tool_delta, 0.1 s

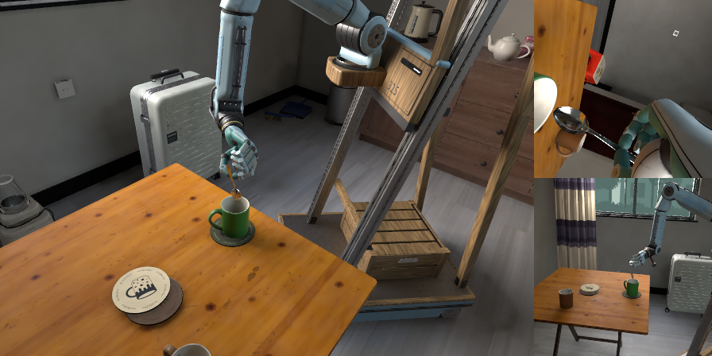R -59 496 697, -38 36 -85, 91 -5 -42, 0, tips 18 37 107, 19 52 107, 7 43 70, -10 41 62, -21 40 56. Camera 1338, 4 58 82, 100 -6 0

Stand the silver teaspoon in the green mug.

R503500501500500500501t501504498i501497498m500500499r500501499l501500499
